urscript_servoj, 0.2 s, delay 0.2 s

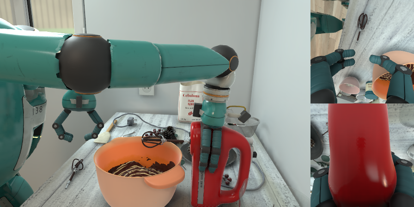R joints 89 48 -68 59 -90 92 -45, 592 -244 907, -8 2 -100, -27 -96 1, 70, tips 0 -43 146, 12 43 147, -12 46 147. L joints 88 17 -67 112 -99 93 116, 266 -100 908, -9 -10 -99, 99 10 -10, 30, tips 0 24 130, 12 -23 131, -12 -23 131. Torso joints 463. Base. Camera 388 -770 1195, 14 95 -27, 99 -15 0
servoj([1.5527, 0.8369, -1.1898, 1.0371, -1.5675, 1.6013, -0.7767]) # right
rq_move(113) # right
set_thumb([0.000, -0.043, 0.146]) # right
set_index([0.012, 0.043, 0.147]) # right
set_middle([-0.012, 0.046, 0.147]) # right
servoj([1.5403, 0.2970, -1.1704, 1.9478, -1.7286, 1.6318, 2.0203]) # left
rq_move(194) # left
set_thumb([0.000, 0.024, 0.130]) # left
set_index([0.012, -0.023, 0.131]) # left
set_middle([-0.012, -0.023, 0.131]) # left
set_torso([0.463])
set_base([0.000, 0.000, 0.0000])

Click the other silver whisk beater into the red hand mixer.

servoj([1.5500, 0.8276, -1.1913, 1.0162, -1.5649, 1.6007, -0.7921]) # right
rq_move(143) # right
set_thumb([0.000, -0.001, 0.131]) # right
set_index([0.012, 0.008, 0.139]) # right
set_middle([-0.012, 0.010, 0.139]) # right
servoj([1.5073, 0.2492, -1.3722, 2.0274, -1.8884, 1.6191, 1.9059]) # left
rq_move(193) # left
set_base([0.000, 0.000, -0.0001])
